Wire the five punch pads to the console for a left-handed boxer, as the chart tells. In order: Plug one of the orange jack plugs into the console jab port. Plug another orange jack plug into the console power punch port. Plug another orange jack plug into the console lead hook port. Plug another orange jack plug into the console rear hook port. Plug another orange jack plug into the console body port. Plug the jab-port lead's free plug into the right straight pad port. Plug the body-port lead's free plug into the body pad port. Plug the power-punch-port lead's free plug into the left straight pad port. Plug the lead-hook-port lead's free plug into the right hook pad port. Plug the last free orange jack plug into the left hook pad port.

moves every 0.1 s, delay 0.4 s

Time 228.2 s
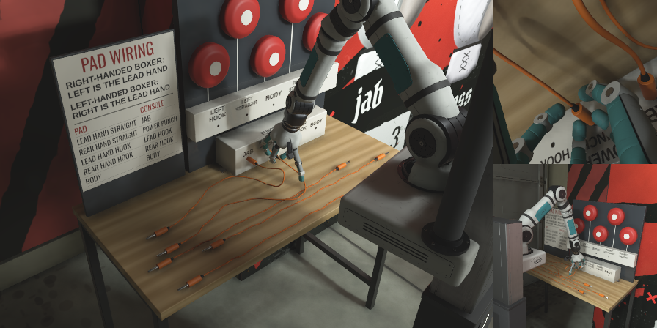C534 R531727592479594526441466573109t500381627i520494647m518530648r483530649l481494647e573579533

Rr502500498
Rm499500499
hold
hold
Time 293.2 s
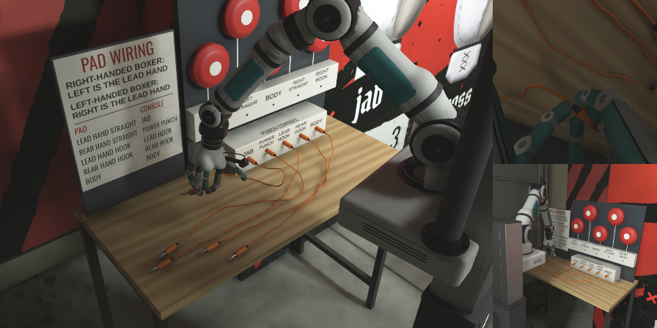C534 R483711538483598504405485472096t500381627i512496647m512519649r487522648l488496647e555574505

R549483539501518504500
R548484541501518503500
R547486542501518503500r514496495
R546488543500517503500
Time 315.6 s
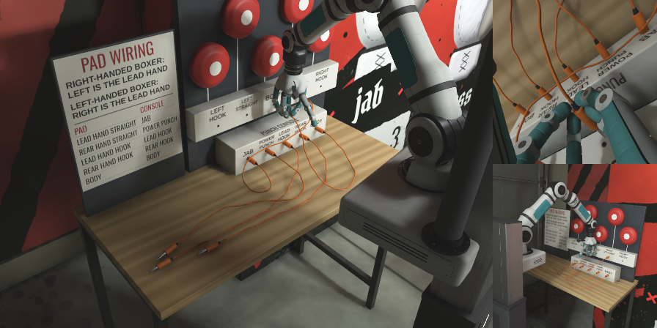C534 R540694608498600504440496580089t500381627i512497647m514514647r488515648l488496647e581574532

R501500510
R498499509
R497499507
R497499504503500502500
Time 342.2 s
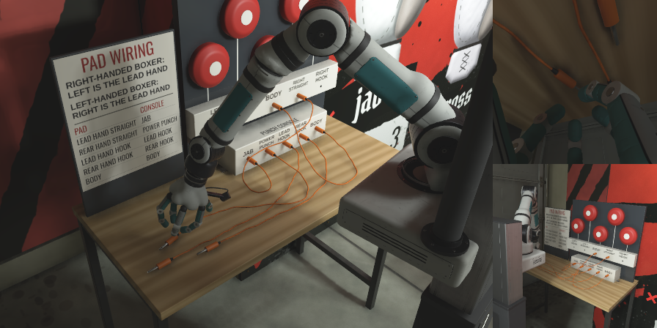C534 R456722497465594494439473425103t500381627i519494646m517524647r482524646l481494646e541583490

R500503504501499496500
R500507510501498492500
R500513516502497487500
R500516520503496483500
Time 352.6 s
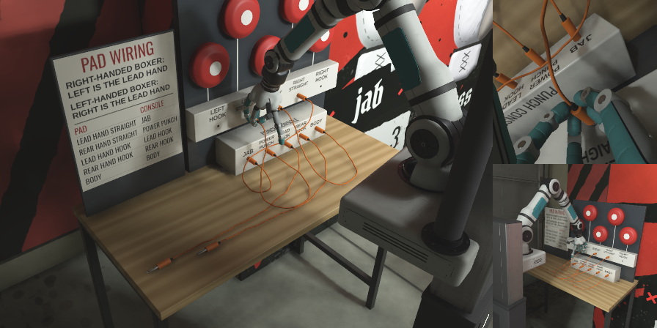C534 R513696598478594526440466572093t500381627i511496647m514518649r485518650l489496647e575569522

Ri486506491l514507491
hold
hold
R498499503i496501497l504501497
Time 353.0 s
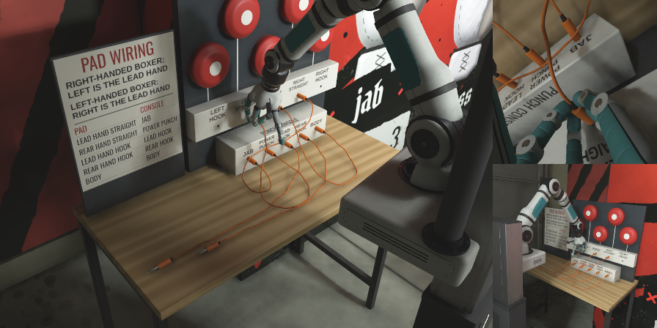C534 R514696598478594526440465572092t500381627i509497648m513516651r486517652l490496649e575569522

R495498507i497501497
R493498510r510496497l504503497
R492498511i494507495m492499498r509499498l507508495
R490498513i491513493m492503499r509503499l508511494
R489498514i488516491m491500498r509500498
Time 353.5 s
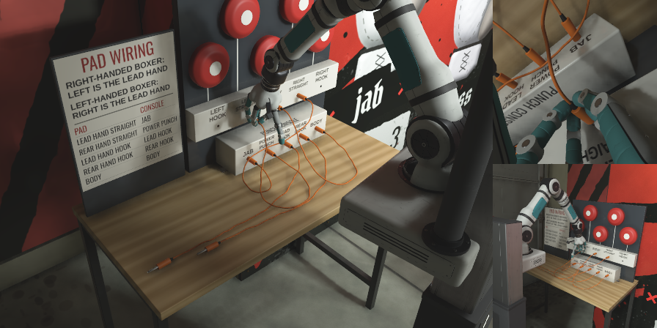C534 R513695598478594526440466573089t500381627i510494648m513513650r486515652l490493649e575570522

R489498513
R491499511
R498501503
R502500499
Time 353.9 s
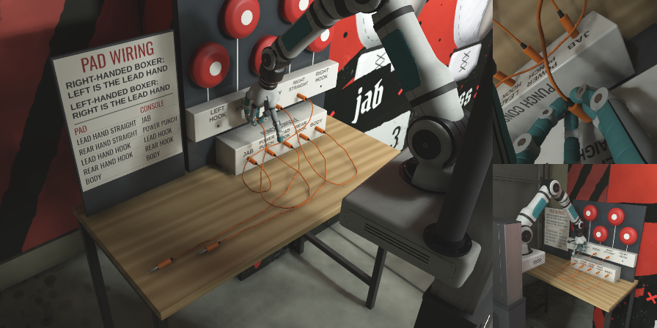C534 R512695600479595525440468573086t500381627i510490648m513510649r486511651l490490648e573571524

R504500496
R505500495
R504500496r511495496
Ri489508492m491495496r511493495
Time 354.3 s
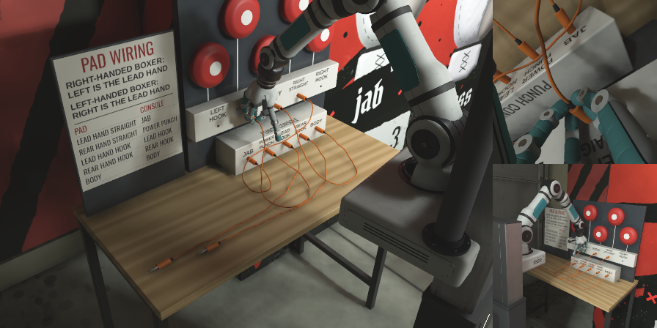C534 R511695601478594526440466573089t500381627i509495647m512513650r485515652l489495648e574571524

Ri489508492
Ri488509491
Ri505499500m505507501r498503500l493497501
Ri506494501m504506500r497507500l494495501
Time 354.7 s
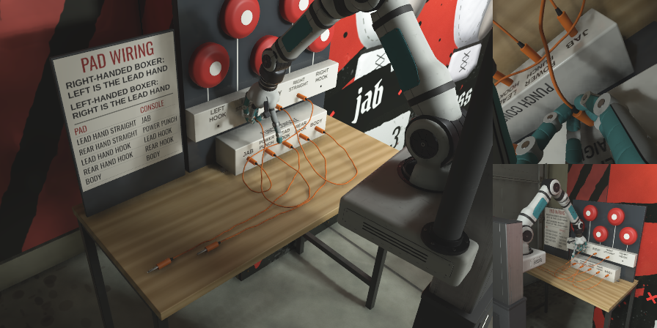C534 R512696600478594526440465572092t500381627i509501646m512515651r485517653l489500647e574570523

Ri505492501m504506500r497507500l494493501
Ri506493500m504506499r498508499l493496500
Ri507497500r498504499l496499499
Rm503504499r498503499l497500499
Rm501503498r498502498
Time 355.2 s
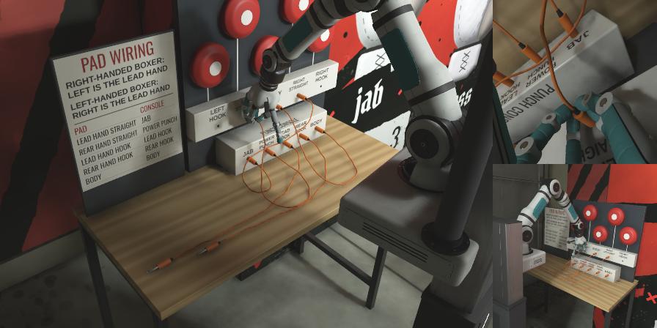C534 R512696599478594526440466572098t500381627i512499646m515520651r483521652l485497648e574570523

Rl500499500
Rm500500498r500501498
Ri500499500m500499498r501499497
Rr502498497
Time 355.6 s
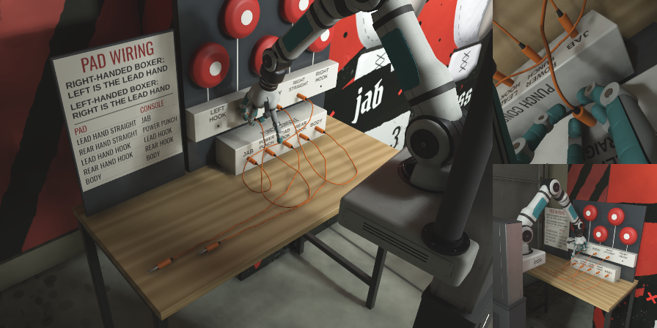C534 R512696599478594526440466572105t500381627i519494646m518524650r481526651l481495647e574570523

Rm500500499r501498498
hold
R502497499
R503488496
R503481489500498500500
R495483473501492499500
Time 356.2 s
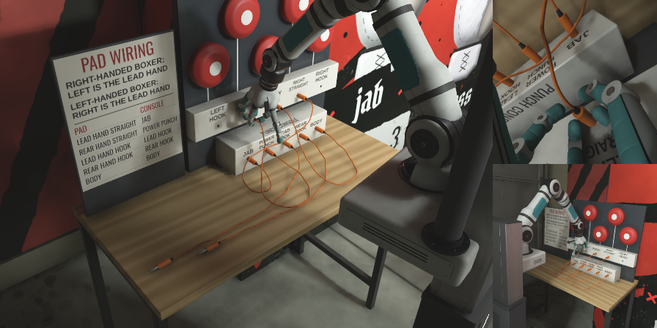C534 R512696599478594526440466572104t500381627i519494646m518524647r482525647l481494647e574570523

R485490457501486499500
R478497448501482498500
R475502444501481498500
R474504443501480499500
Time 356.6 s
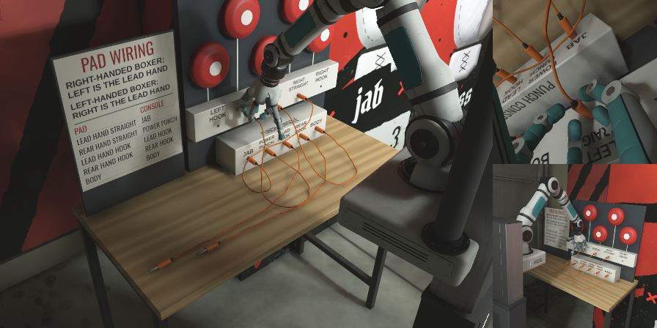C534 R512690594477594525436466569104t500381627i519494646m518525647r482525647l481494647e577566517

R474504443501479499500
R474505444501479499500
R474508444500480499500
R473511444501480499500
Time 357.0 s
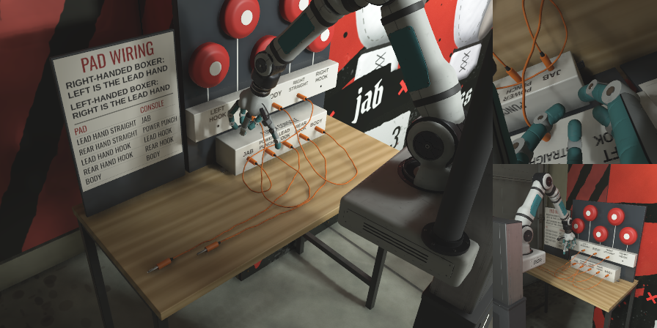C534 R501690569473594520419466547104t500381627i519494646m518525647r482525647l481494647e575562508

R473513444501479499500
R474514445501479500500
R474515446501480501500
R474517447502480501500
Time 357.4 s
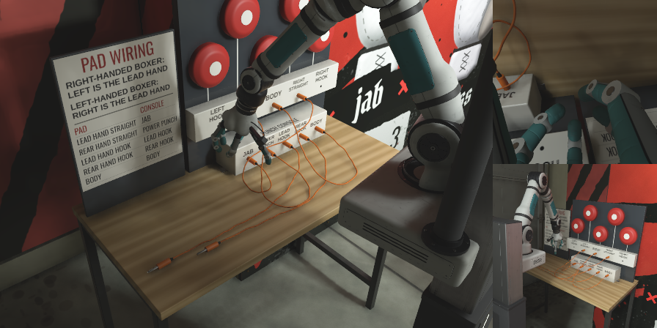C534 R489694544470594514407467519104t500381627i519494646m518525647r482525647l481494647e570562501

R473519447502479501500
R473520447502479501500
R474521447502480501500
R474522448501480501500
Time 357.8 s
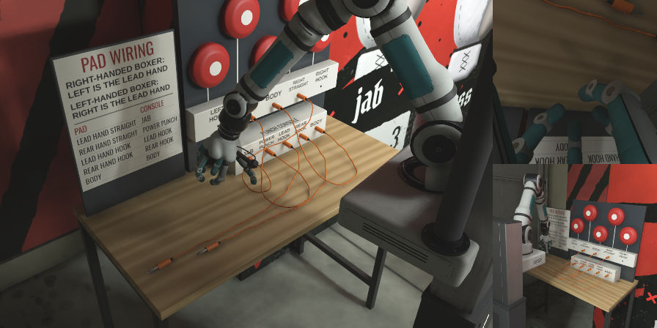C534 R477701520467594507406468489104t500381627i519494646m518525647r482525647l481494647e561566494

R474522449501480501500
R476521452502481502500
R478519457502483502500
R484514468501487501500
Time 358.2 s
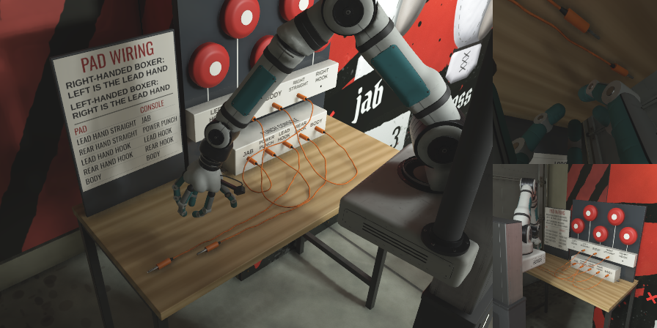C534 R465711496466594499414468459104t500381627i519493646m518525647r482525647l481494647e550573487

R490508479500492501500
R496503490500496501500
R499500497
hold
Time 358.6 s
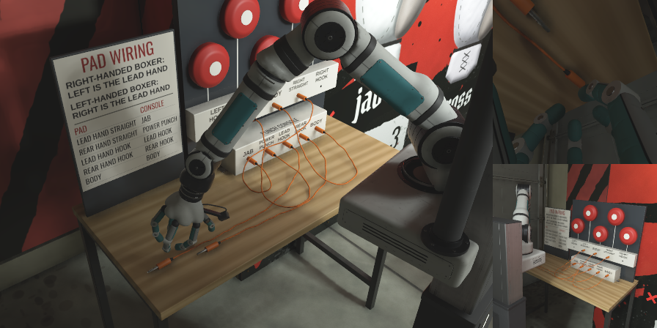C534 R455720477466594493428469438104t500381627i519493646m518525647r482525647l481494647e541582480

hold
R502503504500500496500
R502508509501500491500
R502514514502500486500
R503517518503501483500
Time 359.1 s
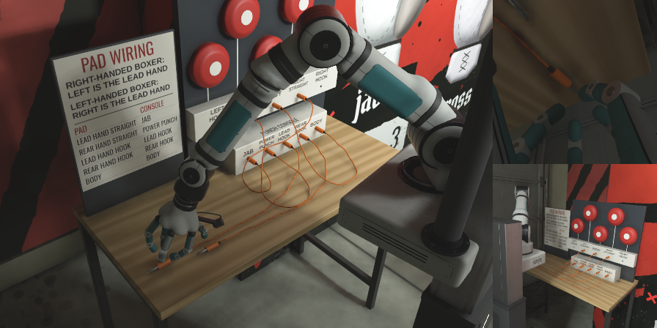C534 R454721474465593492430469436104t500381627i519493646m518525647r482525647l481494647e540583479

R503520517503501484500
R503520514502501487500
R503518508501500492500
R502513503501500497500
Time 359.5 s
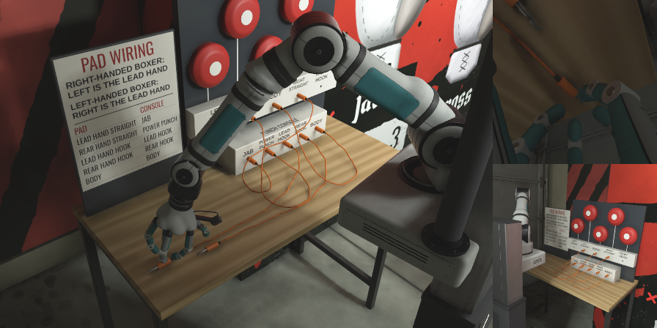C534 R455727480484599495425485435104t500381627i519493646m518525647r482525647l481494647e535591481

R502506500
R501501499
hold
hold
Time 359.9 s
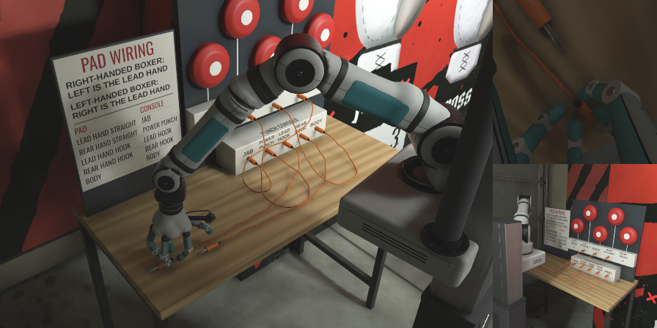C534 R456735484497600497424496436104t500381627i519493646m518525647r482525647l481494647e530600482

Ri493503500m495493500r505493500l507502500
Rm495494501r505494501
Ri493503500m495494501r505494501l507502500
Ri496501500m495494499r505494499l504501499
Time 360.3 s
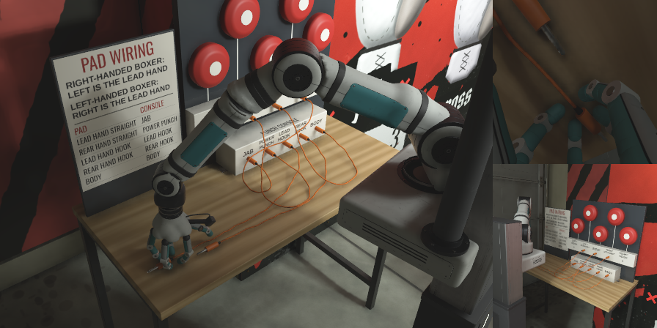C534 R456736484497600498423496436104t500381627i519493646m518525647r482525647l481494647e529601482

Rm493491498r507491498
Rm492491497r508491497
Rm490492496r510491496
Rm487493494r512493494
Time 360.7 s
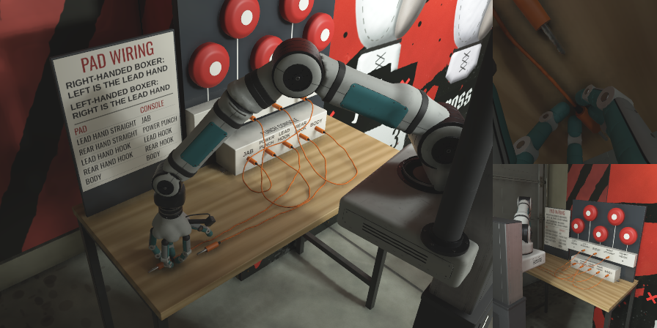C534 R455736484497600498424496436095t500381627i513496647m514519648r486519648l488496647e529601482

Rm486497494r513498494
Rm486501495r513503496
hold
hold
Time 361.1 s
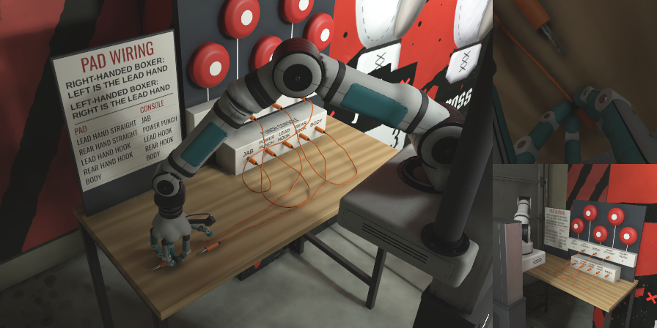C534 R456736484497600498424496436086t500381627i512496647m513511647r487511647l489496646e529601482

hold
R501498500
hold
R501496500
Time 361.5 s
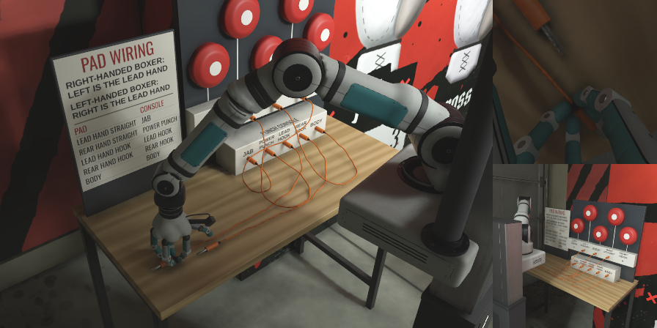C534 R456736484497600498423496436088t500381627i512496647m513514647r487514647l489496646e529601482

R502490501
R502484501
R502479501
R502477500
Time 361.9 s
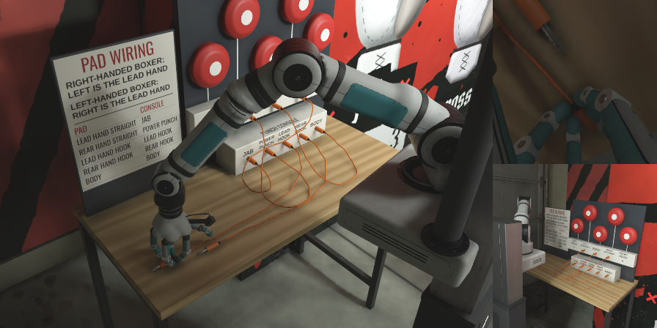C534 R455735484497600498423496436089t500381627i512496647m513514647r487514647l489496646e530600482

R502485500
R501494500
hold
hold
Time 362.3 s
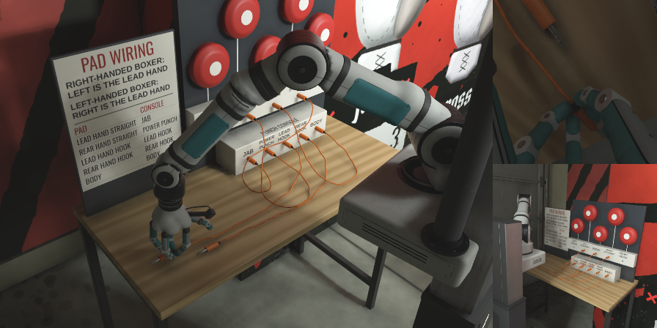C534 R456728484497600498423496436089t500381627i512496647m513514647r487514647l489496646e532595482

R509496509500503501500
R518492519500506502500
R528487530500509503500
R536483539501512504500
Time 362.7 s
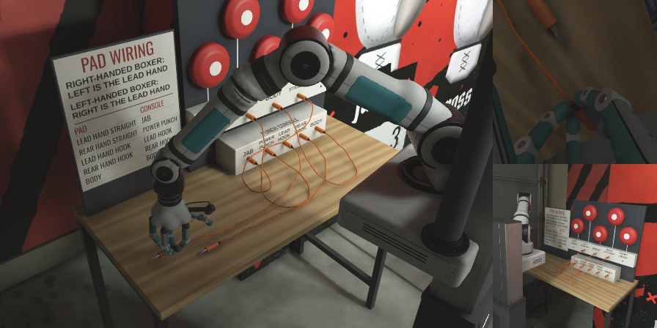C534 R456727484497600498423496436089t500381627i512496647m513514647r487514647l489496646e533594482

R541481545501513504500
R542481546501514504500
R542481547501515504500
R543481547501515504500
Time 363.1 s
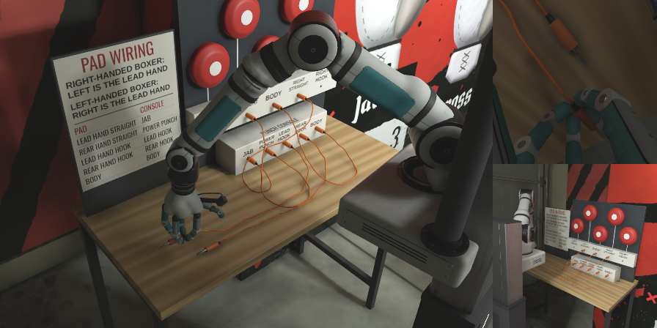C534 R466722497492600499416493447089t500381627i512496647m513514647r487514647l489496646e540584488

R544481547501514504500
R543481547501514504500
R543482548501515504500
R543484548502515504500
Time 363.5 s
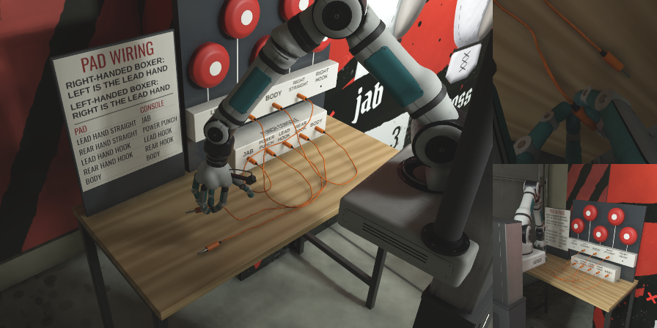C534 R487713520485599502406486469089t500381627i512496647m513514647r487515647l489496646e554572497

R543485547502514503500
R543485547501514503500
R543486548501515503500
R544487549502515503500
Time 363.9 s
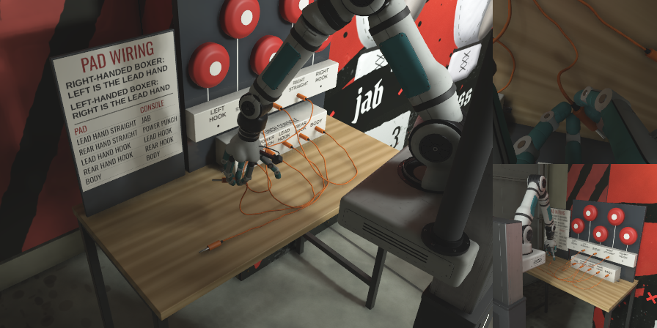C534 R502706539480598507403481487089t500381627i512496647m513514647r487515647l489496646e568564503

R544489549502514502500
R543490549501514502500
R543491549501514502500
R544491549502514502500
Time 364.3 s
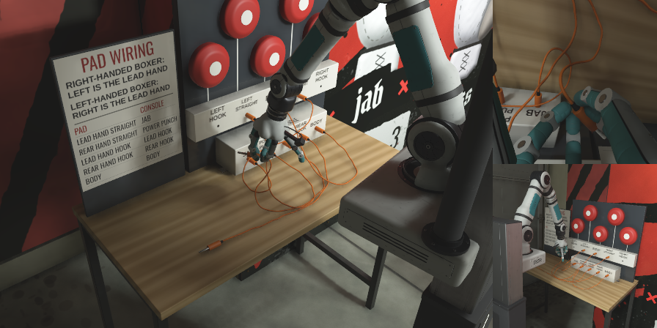C534 R523700563477596514404475511089t500381627i512496647m513514647r487515647l489496646e580560508

R544493549502514501500
R543494549501514501500
R543495549501514501500
R544495549502514501500
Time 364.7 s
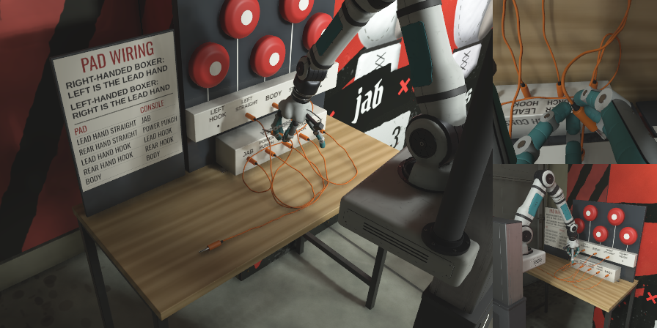C534 R539696583477595519408472528089t500381627i512496647m513514647r487514647l489496646e589559513

R544495549501514501500
R543495548501514501500
R543495548502513500500
R542496548501513500500
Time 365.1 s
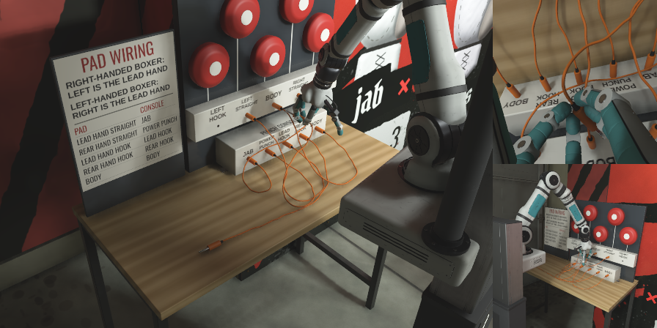C534 R561694608480594526418469548089t500381627i512496647m513514647r487514647l489496646e595562521

R536498548496513499500
R529500545491512496500
R518502537486509494500
R508503527484506494500
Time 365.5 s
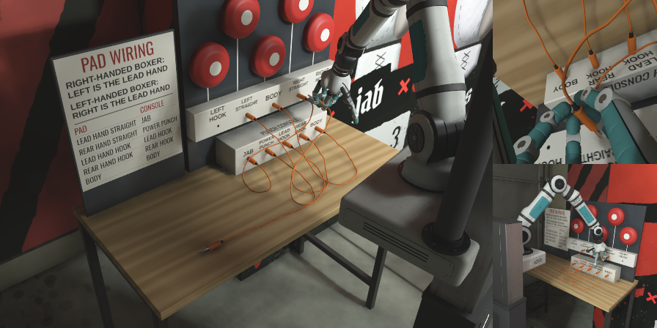C534 R577692627483594530428468562089t500381627i512496647m513514647r487514647l489496646e601568531

R503503518486504495500
R501502512490503496500
R500500506
R500499501499500499500
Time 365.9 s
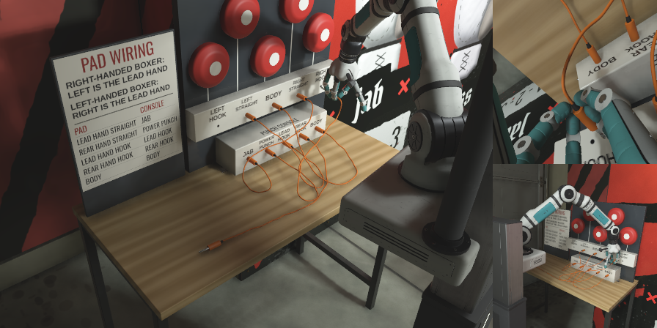C534 R586694643494599512436487576089t500381627i512496647m513514647r487514647l489496646e601583547

hold
hold
hold
hold
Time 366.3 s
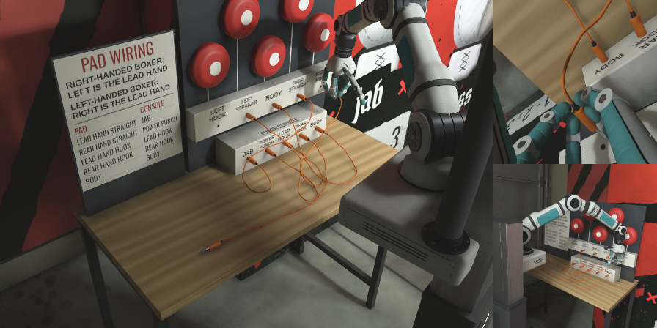C534 R586695647498600502438497578089t500381627i512496647m513514647r487514647l489496646e600591553

R499499498
hold
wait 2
R502498503
R504497508
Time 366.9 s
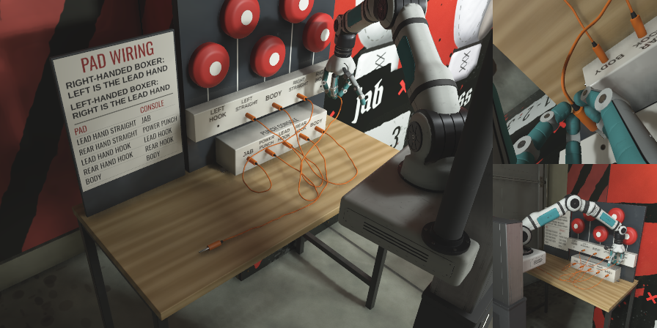C534 R586695646498600502438497578089t500381627i512496647m513514647r487514647l489496646e600591552

R503497509
R500497508
R497498506
R496499505502499501500
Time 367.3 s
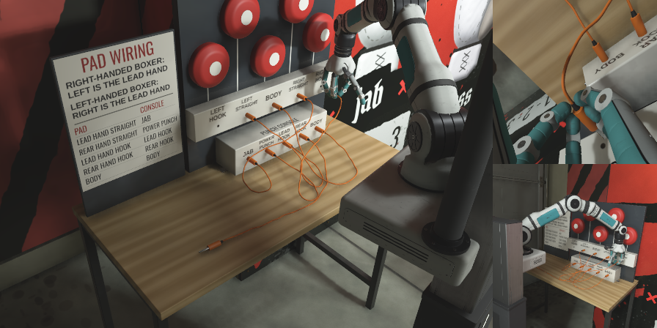C534 R586694648498600502438497578089t500381627i512496647m513514647r487514647l489496646e600592554

R497500503506499504500
R498501501510500508500
R497500501512500509500
R496500503512500509500
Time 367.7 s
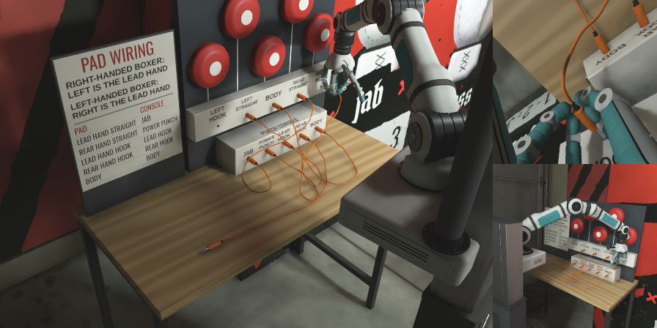C534 R585694652497600503438496578089t500381627i512496647m513514647r487514647l489496646e600595555

R496500504511500509500
R496500504509500507500
R498499502506500504500
R501499498502500502500
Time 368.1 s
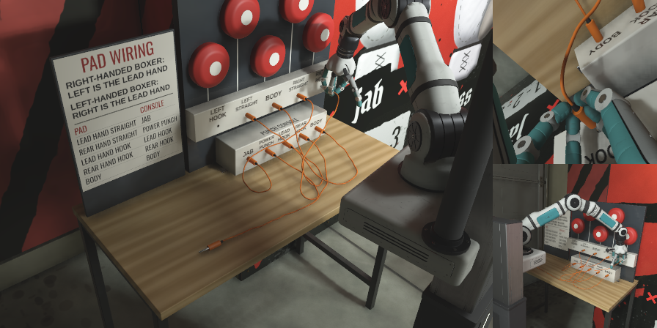C534 R584695654483596520440474575087t500381627i512496647m513512646r487512646l489496646e602588551

hold
hold
hold
Ri507498500m504506499r496506499l493498500
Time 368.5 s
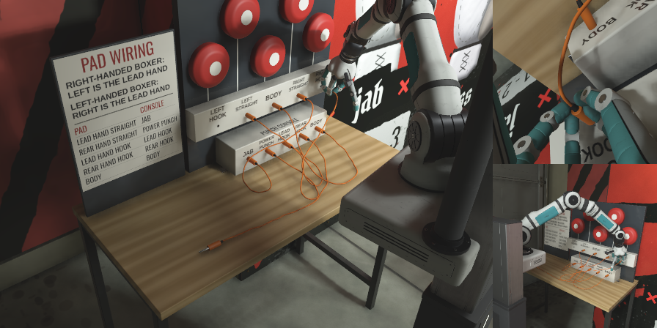C534 R583695655479594527441466573087t500381627i512496647m513512646r487512647l489496646e604586550

hold
Ri507498500m505506499r496506499l493498500
Rm504506499r495507500
Rm504508501r497507501
Rm502506501r499505501
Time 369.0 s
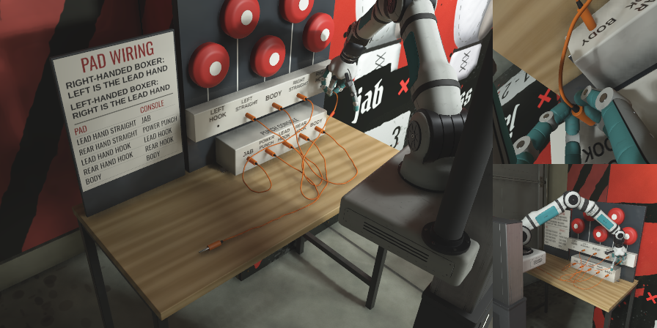C534 R583695655478594527441466573092t500381627i515495647m515516646r485516646l485495646e604586550

Rm500504502
Rm499501501
hold
hold
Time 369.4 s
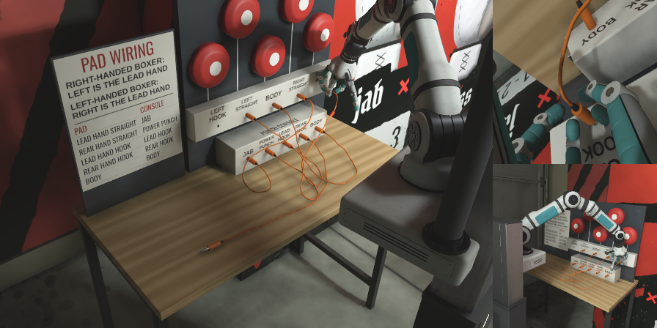C534 R583695655478594527441466573103t500381627i519494647m519524646r481523646l481494646e604586550

R500499499
R500500499500499500500
hold
R500499499
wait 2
Ri493502500m495494501r505494501l507503500
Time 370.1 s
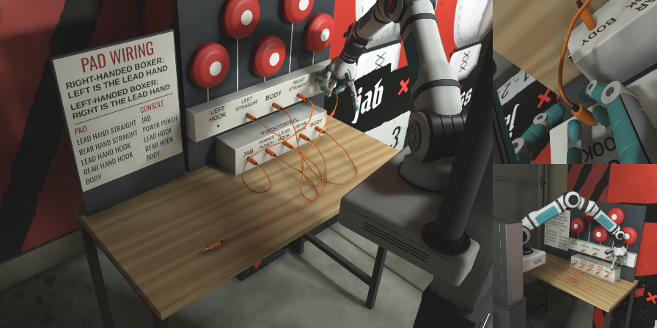C534 R583696655478594526441466573104t500381627i519494647m518525647r481524647l481494646e604586550

hold
Ri493502500m496494501r505494501l507502500
Ri492503499m496494500r505494500l507502499
Ri492503498m496494500r505494500l507502499
Rm495494500r506495500
Ri492503497m495494500r507495500l508503498
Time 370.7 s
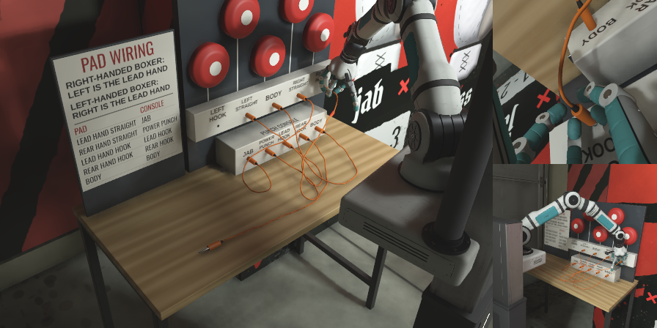C534 R583696655478594526441466573097t500381627i514495647m515521648r485520648l486496647e604586550

Ri489504494m494495500r508496500l510504496
Ri486505492m491493498r509495498l512505494
Ri485506490m491494497r509495497l515506490
Rl514506491
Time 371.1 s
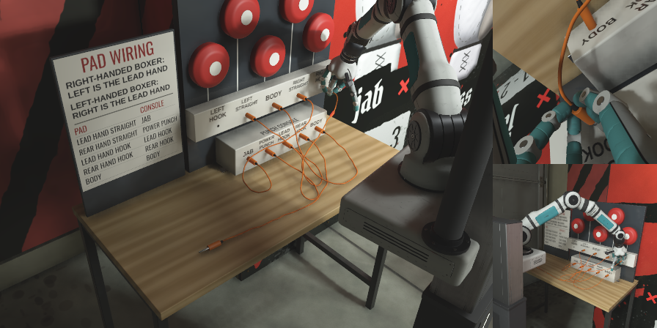C534 R583696655478594526441466573093t500381627i510496648m514517650r486518650l490496648e604586550

hold
hold
R497499502
R494497506
